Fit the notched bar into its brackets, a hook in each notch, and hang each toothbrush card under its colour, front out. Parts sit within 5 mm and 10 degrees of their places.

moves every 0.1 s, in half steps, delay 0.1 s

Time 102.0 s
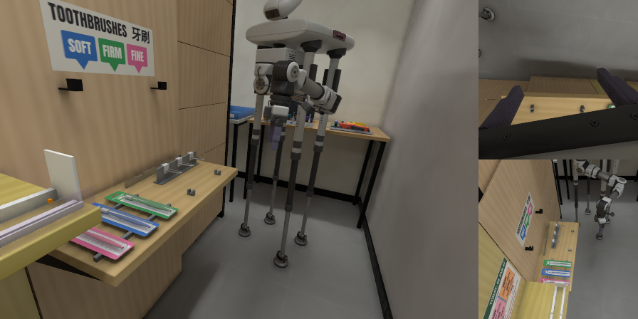C519 R532548431493600494494493400110e598514495

hold
B500501500
B502504500
B504509500
B505513500
B507517500
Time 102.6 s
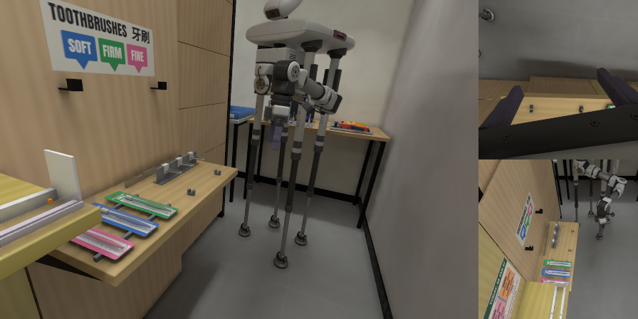C519 R533548428494600494494493400110e600514492

B508521500
B510525500
B511529500
B513532500
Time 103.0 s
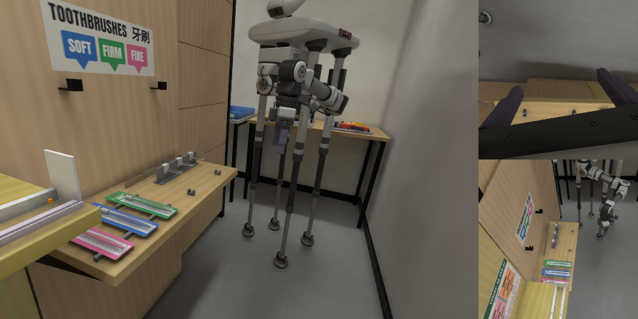C519 R536548418493600494494493400110e603514481

B514535500
B515537499
B515539499
B516541500
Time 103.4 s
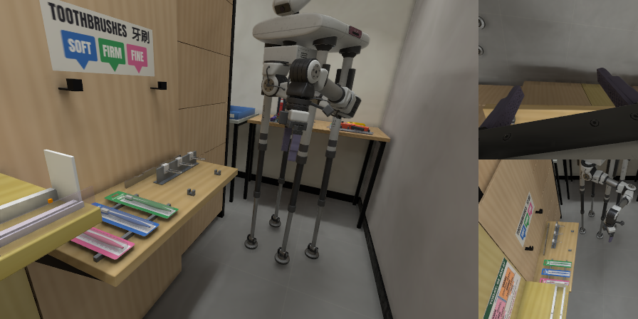C519 R542548400493600494494493400110e608514465

B516542500
B517543500
B517544500
B518544500
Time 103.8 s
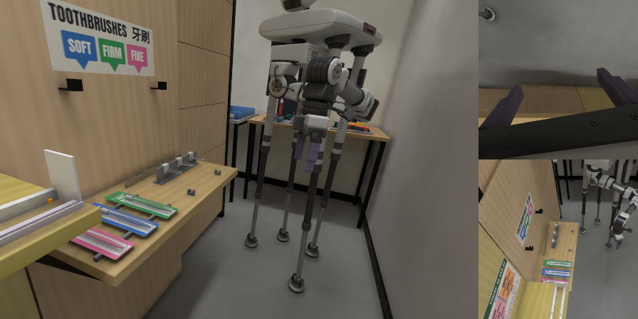C519 R548548381493600494494493400110e615514446

B517543500
B517542500
B516542500
B516540499
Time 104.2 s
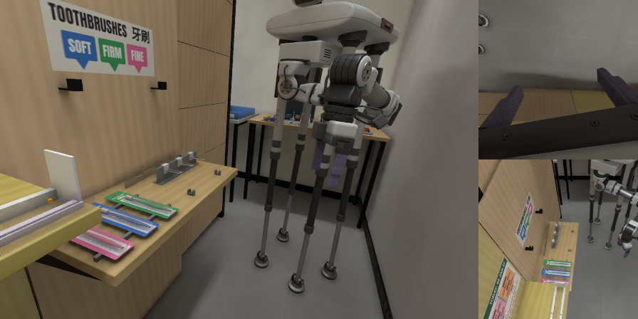C519 R554548362493600494494493400110e621514427

B515538499
B514535500
B513533500
B512530500
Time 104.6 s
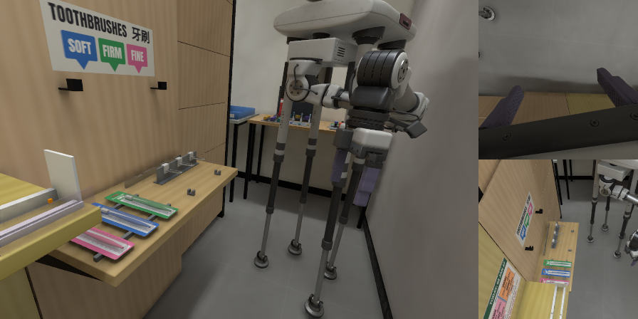C519 R559549348493600494494493400110e626514411

B510526500
B509522500
B507518500
B506515500
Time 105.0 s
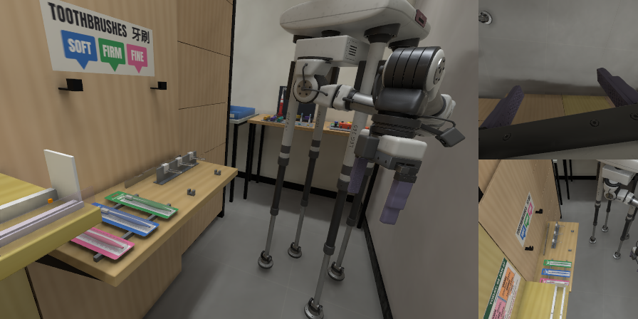C519 R562548337493600494494493400110e629514400

B504511500
B502506500
hold
hold
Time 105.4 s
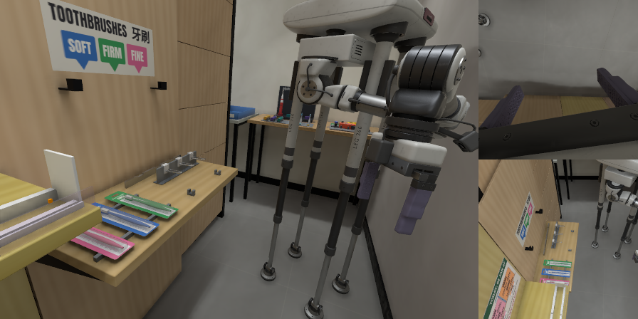C519 R564549333493600494494493400110e630514397

hold
hold
hold
R496500500500502500500
R479498502498506501500
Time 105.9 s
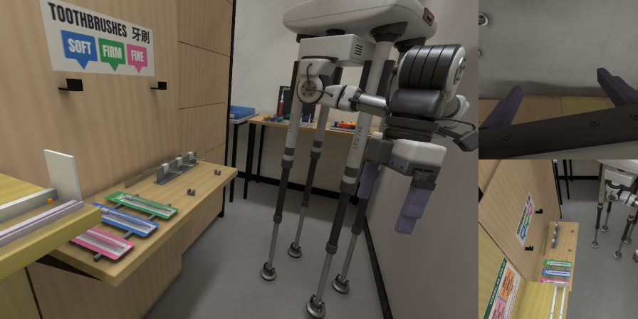C519 R564548333493600494494493400110e630514397

R454494506496514502500
R426492513496522502500
R398490521494530501500e458490466
R373486534491538505500e449486461
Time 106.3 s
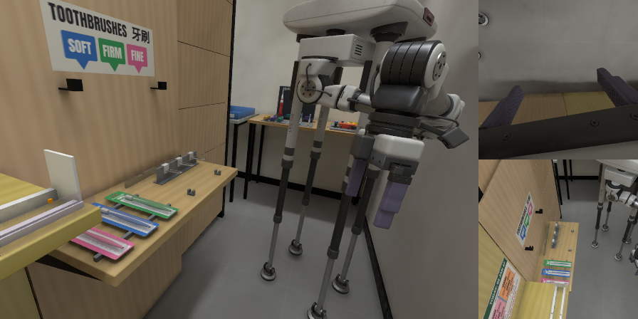C519 R551547335491599492481491402110e624513392

R354482548491546505500e435490457
R339482567489552506500e420492454
R328482586490558507500e411486454
R327480610491562509500e404486457
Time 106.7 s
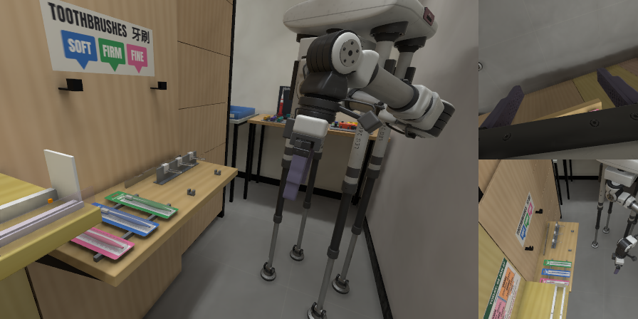C519 R514543350484598489444482419110e607511382

R329478631489564510500e390488462
R339478651489566510500e390488469
R356482666490568512500e385490478
R376484679492568511500e383490486
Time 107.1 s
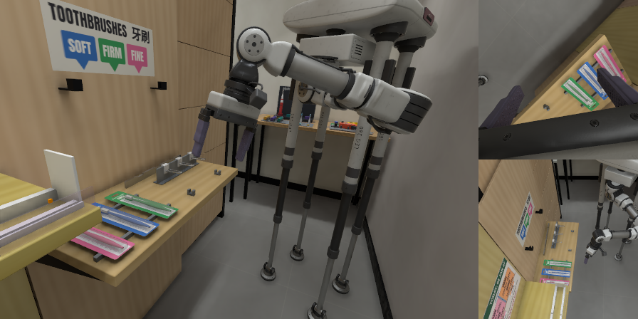C519 R479539382472596493414472457110e582508375

R399484683494566510500e385488494
R420484681495562512500e391492502
R441486674497558511500e403490508
R462490662498552510500e413488514
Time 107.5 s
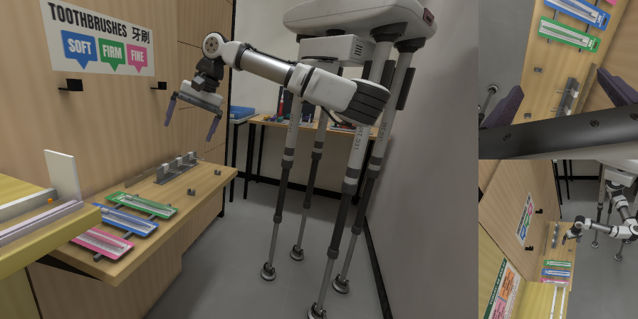C519 R461536420465593504407465502110e558505376

R477490643497546508500e422490515
R490496620499540507500e438496514
R497496594500532504500
R500494565500522504500
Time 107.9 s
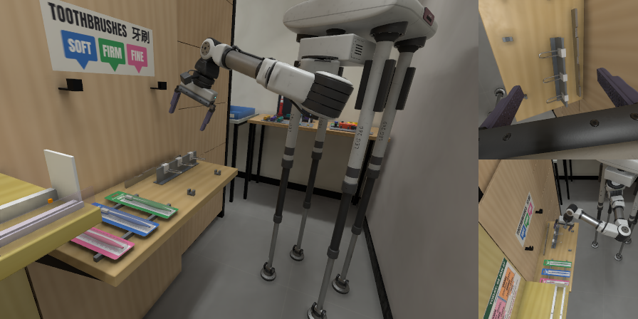C519 R458535445463592512412461528110e544503379

R501496540501512502500
R502500517501506502500
R499500503
hold
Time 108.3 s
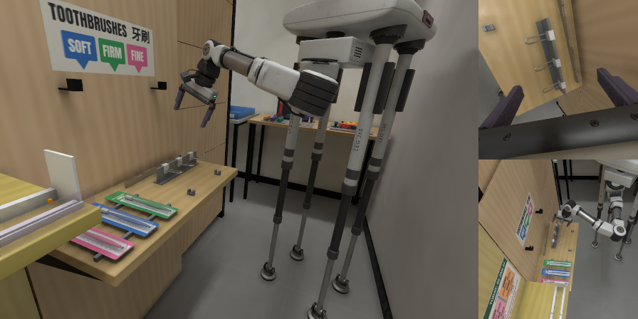C519 R458534453462591516416459535110e541503380

hold
R494508501499498498460
R487518505499498498460
R475534508499498498460
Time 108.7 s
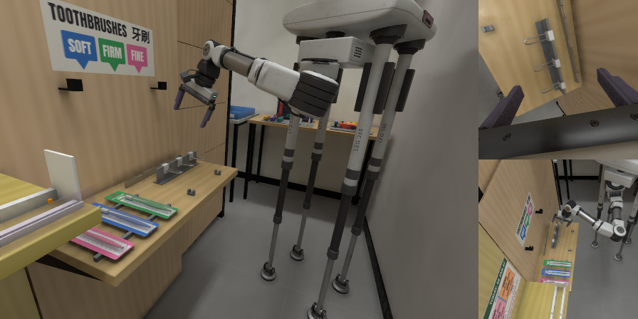C519 R457536453463592515415460535110e539504381

R464548514
R451562519499498498500
R442574523499498498460e448526527
R438580523498496496460e446528530
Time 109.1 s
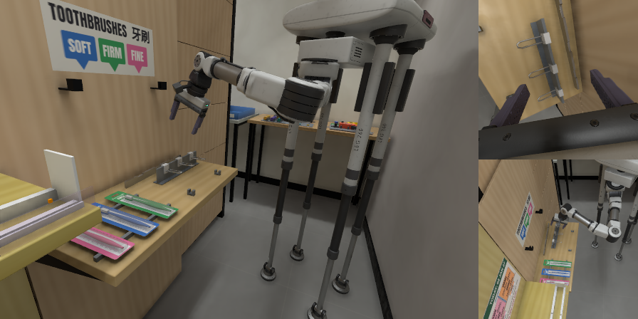C519 R448546456464592514414461534077e530509385

R439580522499496498465e450528530
R446578521499496498500
R451576519
R460570514
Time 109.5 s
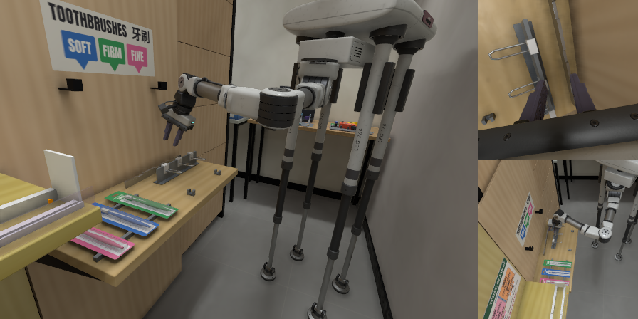C519 R435566461466593512413463532035e520516392

R472560510e481524519
R481542507500500500500
R488526504
R495512503
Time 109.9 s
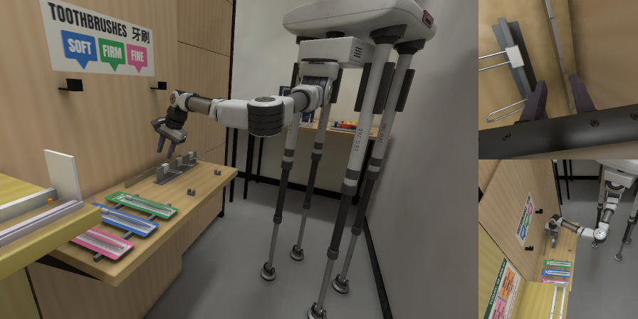C519 R430575463466593512413464532035e517520395

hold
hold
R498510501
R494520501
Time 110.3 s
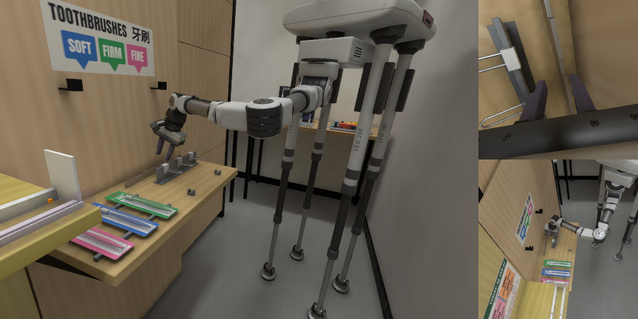C519 R430577463466593512413464532035e517521395

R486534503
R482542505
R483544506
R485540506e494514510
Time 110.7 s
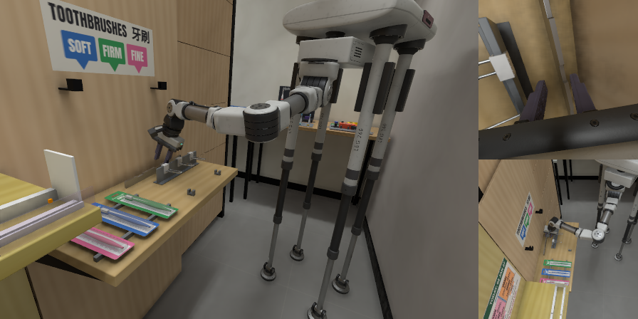C519 R426585464466593512413464532035e515526398

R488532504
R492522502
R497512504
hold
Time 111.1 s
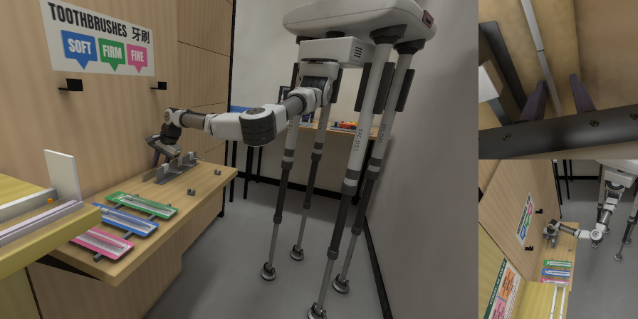C519 R425590465466593512413464532035e514528400

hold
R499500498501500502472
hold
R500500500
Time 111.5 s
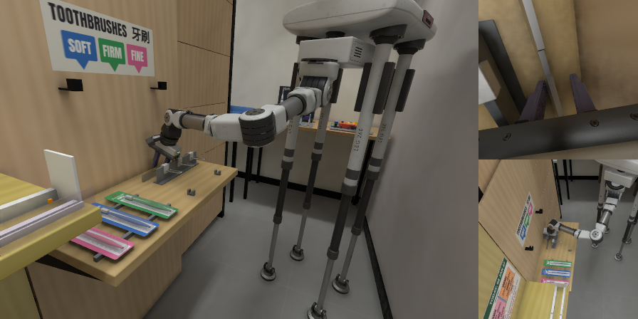C519 R424590464465593512413463532035e514528400

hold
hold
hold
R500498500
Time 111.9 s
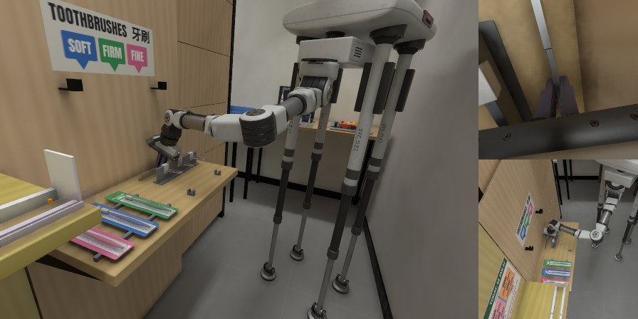C519 R424590465465593512413463532008e514528400

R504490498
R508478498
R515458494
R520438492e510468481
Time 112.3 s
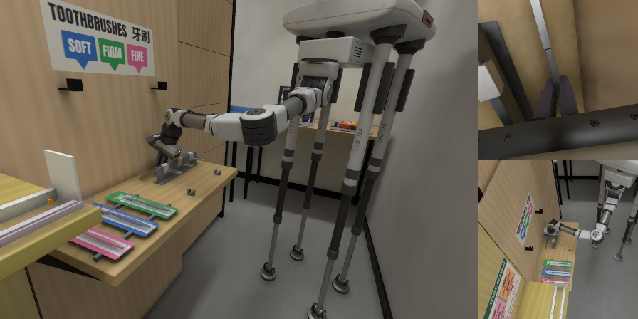C519 R426586464465593512413463532007e515526398

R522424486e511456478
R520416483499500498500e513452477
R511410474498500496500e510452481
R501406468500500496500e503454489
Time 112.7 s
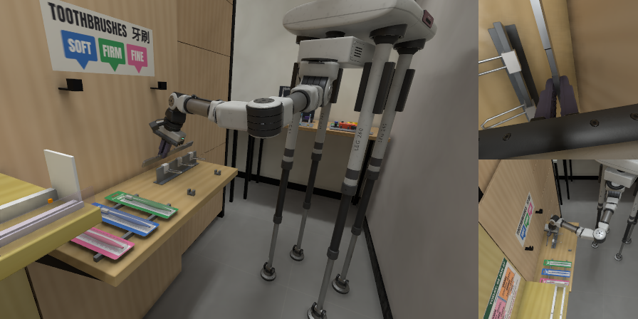C519 R430571461466593512413464532007e518516393

R495402464500502496500e503450492
R493400461499502494500e500446496
R492400459e500442496
R491402460497500495500
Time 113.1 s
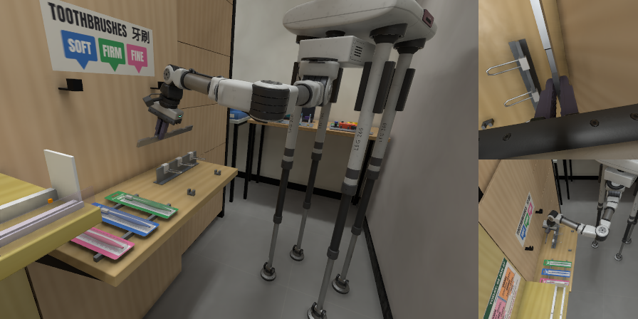C519 R429547452469595511412467534007e519505392

R491402460497502495500
R491398462498502496500
R492400459500502496500e496442509
R491402460499502494500
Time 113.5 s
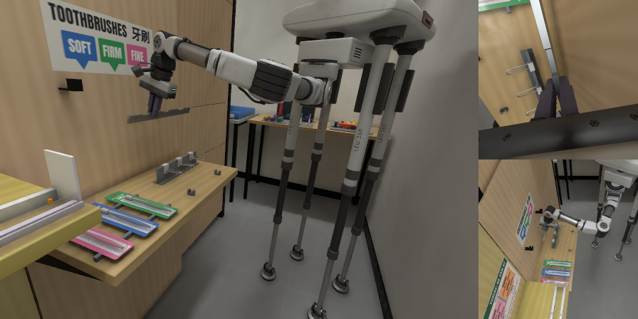C519 R427527444473596510411471535007e518493393

R491402460497500495500
R490404463497500495500
R486414469497502495500e486448525
R479430477497502495500e481452532
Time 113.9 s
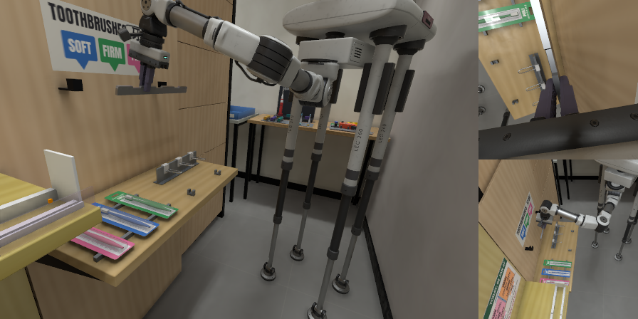C519 R425504435478597509410476537007e515482398

R466458491497500495500
R455482505496500493500
R461496511497500495500
R474502511498498496500
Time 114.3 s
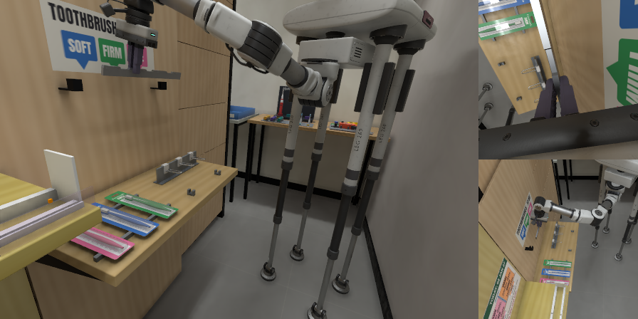C519 R418498435482598507410481538007e507477408

R488502504
R496500500500500500500
hold
hold
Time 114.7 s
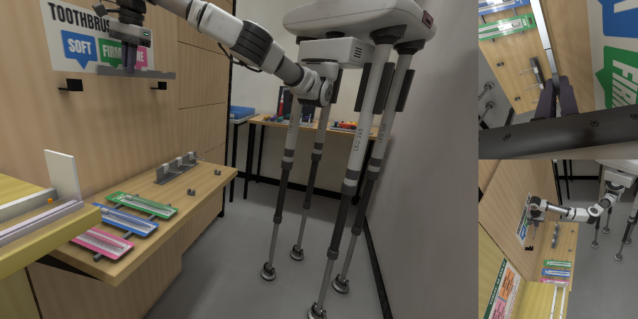C519 R415499436483598507409482538007e505476410

R497498495
R494498483502500499500
R489496470
R482496457502500499500
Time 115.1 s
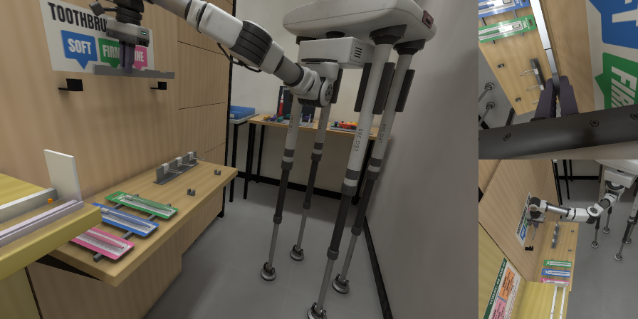C519 R414498432483598507409482538007e505477410

R480498452
R482500456503500501500
R485500467
R491500478
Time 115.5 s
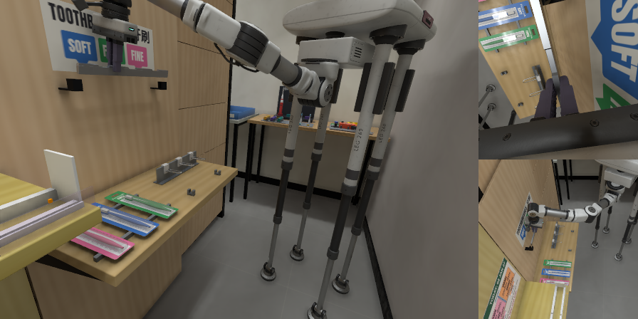C519 R410498423483598509409481538007e503477413

hold
R499498498
hold
hold
R500500500
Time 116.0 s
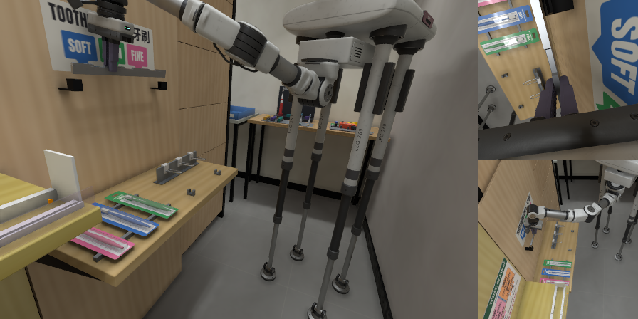C519 R409498422483598508409481538007e502476414

R498504501501500497500
R496506502497500495500
R496508505497500495500
R496508502498500496500
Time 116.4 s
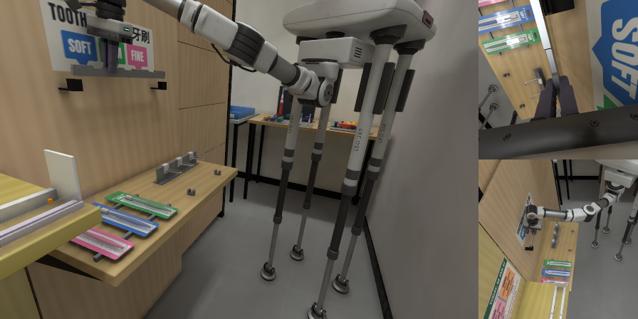C519 R408499422485599507409484538007e500476416

R496510502498500496500
R498510501498500496500
R498510501
R500510500e506500495
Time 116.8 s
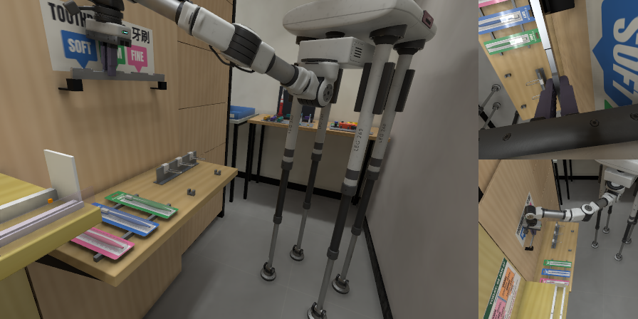C519 R408502422488599505408486538007e499477418

R500510500
R500508500
R500510500
R500510500
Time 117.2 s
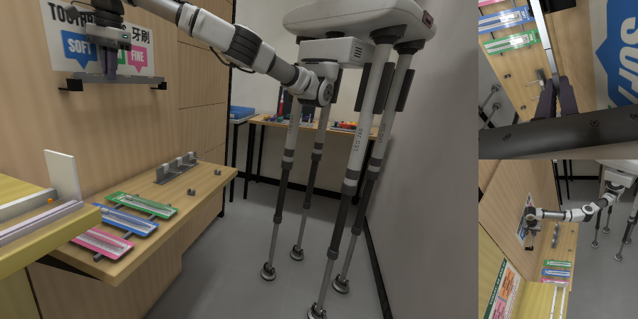C519 R408504423487599505409486538007e500478416

R502512499
R502516499
R500522500
R500526500
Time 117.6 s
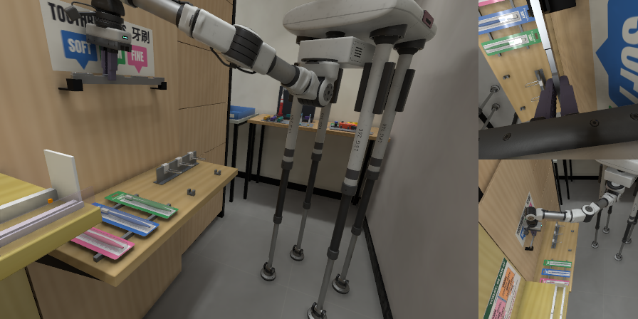C519 R408504423486599506409485538007e500478416

R500532500
hold
R497502499501500497500
R500502500
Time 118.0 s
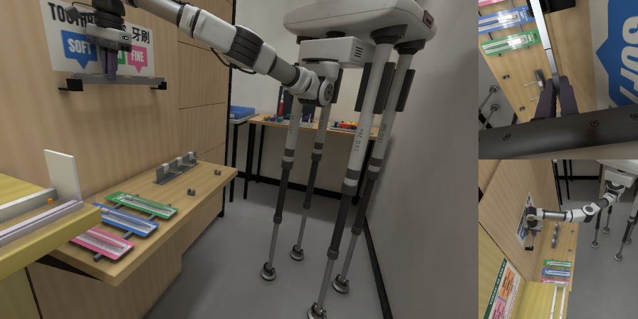C519 R407504422487599506409486538008e500478416

R500502500500500500500
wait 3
R503502501
R503506501
R503512501499500498500
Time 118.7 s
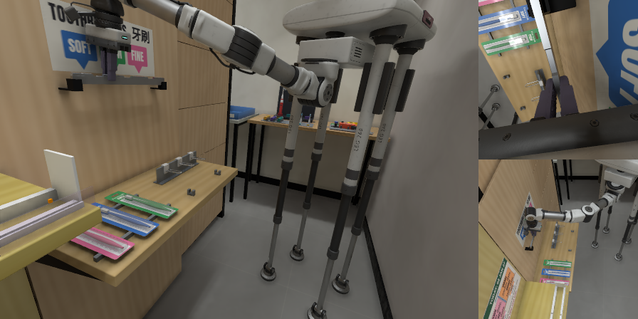C519 R407504422487599506409486538007e500478416

R503516501
R503520501
R503526501
R503530501
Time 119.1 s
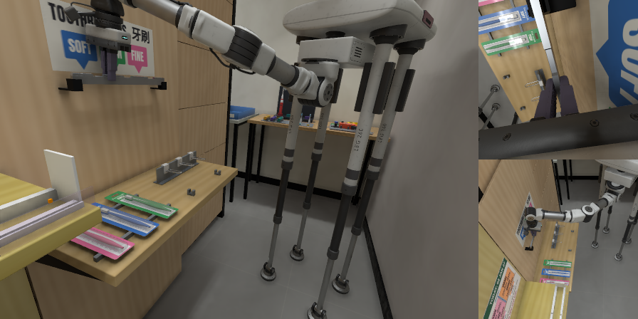C519 R407504422487599506409485538008e500479416

R503534501
hold
R497502499500500500500
R500502500501500497500
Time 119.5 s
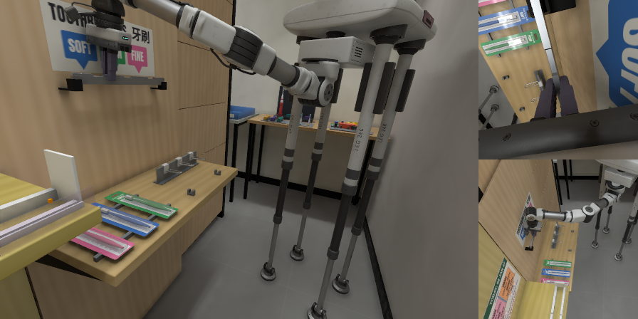C519 R407504422486599506409485538008e500479416

hold
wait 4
R502502504
R500504504
R498506505
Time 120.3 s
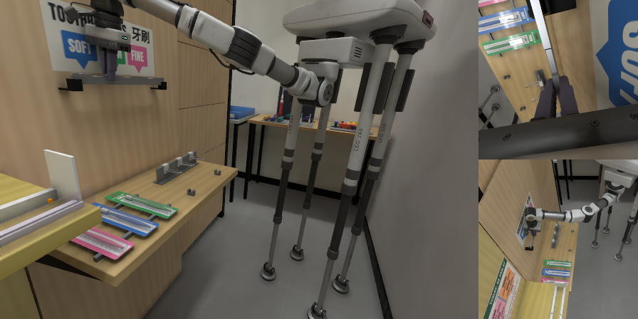C519 R407504422487599506409486538007e499479416

R498510505
R498516505
R498520505
R498524505
R498528505
R500528504499500498500
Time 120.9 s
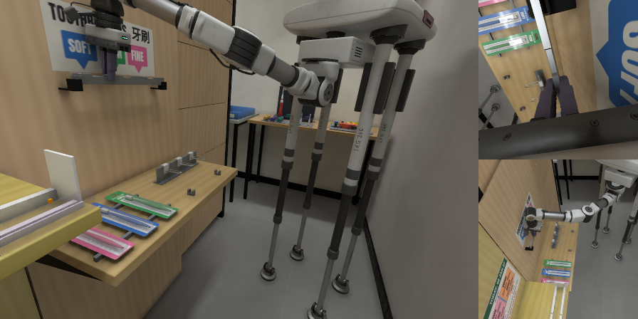C519 R407504422487599506409485538008e499479416

R502524504
hold
R503512501
hold
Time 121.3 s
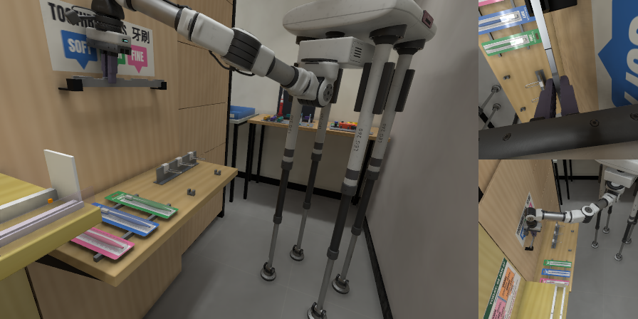C519 R407506423488599505408487538008e499480416

hold
R500500500
hold
hold
hold
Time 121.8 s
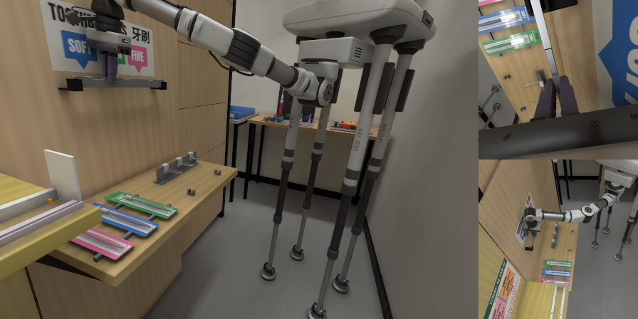C519 R407506423488599505408487538008e499480416

R500498500500500500500
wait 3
R500500500501500502511
hold
hold
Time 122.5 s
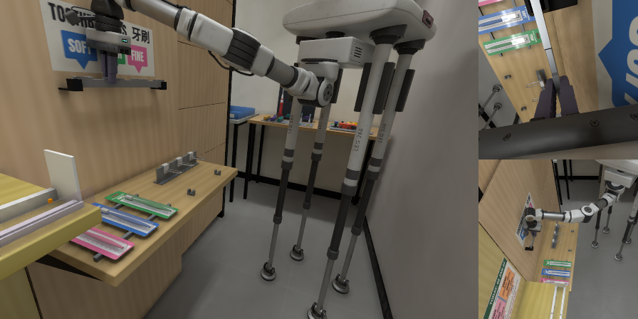C519 R407506423489599505408488538008e499480417

hold
hold
hold
hold
